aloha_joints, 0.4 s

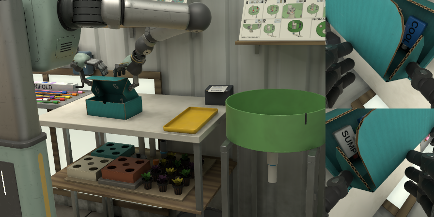R joints 79 55 -98 119 -32 -9 73, 512 -63 983, 30 64 -71, 21 68 70, 69, tips 0 -45 145, 23 42 147, 0 41 146, -23 41 146. L joints 75 57 -92 113 -38 2 63, 525 90 982, 22 -67 -71, -12 71 -70, 68, tips 0 44 145, 23 -42 146, 0 -41 146, -23 -41 146. Torso joints 800. Base. Camera -1054 -1047 1371, 86 44 -28, 44 -90 -6
[1.317, 0.998, -1.604, 1.976, -0.659, 0.042, 1.102, 0.54, 0.000, 0.044, 0.145, 0.023, -0.042, 0.146, 0.000, -0.041, 0.146, -0.023, -0.041, 0.146, 1.372, 0.967, -1.709, 2.085, -0.566, -0.152, 1.273, 0.54, 0.000, -0.045, 0.145, 0.023, 0.042, 0.147, 0.000, 0.041, 0.146, -0.023, 0.041, 0.146, 0.800, 0.000, 0.000, 0.000]

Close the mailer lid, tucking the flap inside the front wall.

[1.157, 1.101, -1.681, 2.114, -0.313, -0.184, 0.755, 0.52, 0.000, 0.042, 0.145, 0.023, -0.041, 0.146, 0.000, -0.041, 0.146, -0.023, -0.041, 0.146, 1.177, 1.033, -1.775, 2.207, -0.197, -0.437, 0.843, 0.43, 0.000, -0.040, 0.145, 0.023, 0.041, 0.146, 0.000, 0.041, 0.146, -0.023, 0.041, 0.146, 0.801, 0.000, 0.000, 0.000]
